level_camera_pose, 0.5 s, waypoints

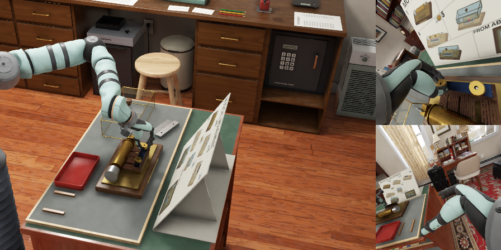R -530 881 825, 50 41 76, 81 11 -58, 81, tips 13 -10 103, 18 89 104, 3 90 105. L -111 994 1261, 0 100 -2, -85 -1 -52, 15, tips 13 -24 104, 18 -52 106, 3 -52 105. Base. Camera 1894, 2 58 81, 100 -4 0
R368720456550541576581511442081t500500500i500500500m500500500 L472749565500600498415499448015t500500500i500500500m500500500 B500500500

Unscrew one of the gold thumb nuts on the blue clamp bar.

R367720456549541577581511442081 L472749565500600500454500411001t501485496i499513495m501505498
